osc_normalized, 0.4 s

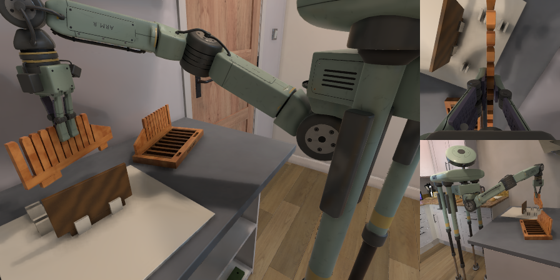R 558 509 188, 0 0 -100, 75 66 0, 9. Base. Camera -27 477 379, 77 -48 -42, -54 -84 -2

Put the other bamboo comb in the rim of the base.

[0.052, -0.170, 0.127, 0.007, 0.000, 0.442, 1.00, 0.000, 0.000, 0.000]
